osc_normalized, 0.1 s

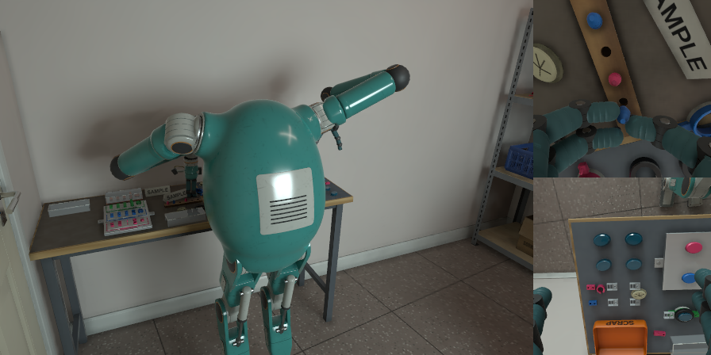R 251 -422 221, 0 -1 -100, 0 100 -1, 126, tips 0 -75 146, 12 74 147, -12 74 147. L 388 148 33, 1 1 -100, 94 -35 1, 2, tips 0 11 130, 12 -10 131, -12 -6 130. Base. Camera -1089 453 722, 85 -37 -38, -40 -92 1

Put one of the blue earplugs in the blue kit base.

[0.000, 0.000, 0.000, 0.000, 0.000, 0.000, -1.00, 0.000, 0.000, 0.000, 0.000, 0.000, 0.000, 0.000, 0.000, 0.000, -0.001, 0.009, 0.026, 0.000, 0.000, 0.000, 1.00, 0.000, 0.000, 0.000, 0.000, 0.000, 0.000, 0.000, 0.000, 0.000, 0.000, 0.000, 0.000]
